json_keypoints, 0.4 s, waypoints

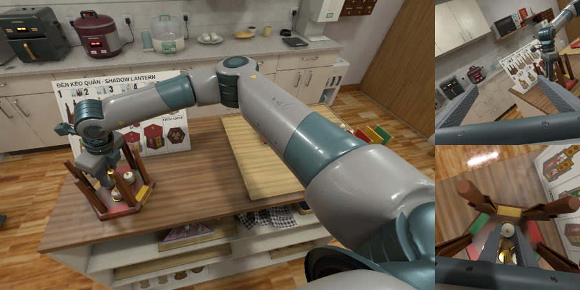R 616 98 57, 18 20 -96, 73 -68 0, 27. L 464 475 292, 75 -66 -7, -64 -70 -31, 128. Base. Head -28 45. Camera 127 -35 578, 63 -33 -70, -46 -89 0
{"right": {"points": [594.3, 73.2, 172.5, 599.2, 113.4, 57.2, 633.3, 81.6, 56.9]}, "left": {"points": [374.6, 554.3, 300.4, 416.8, 423.5, 268.8, 512.0, 526.8, 315.4]}, "base": [0.0, 0.0, 0.000], "head": [-0.480, 0.778]}

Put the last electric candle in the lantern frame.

{"right": {"points": [593.7, 74.4, 165.4, 600.7, 112.8, 50.1, 631.2, 84.3, 50.0]}, "left": {"points": [374.6, 554.4, 300.3, 416.8, 423.7, 268.6, 512.1, 526.9, 315.3]}}
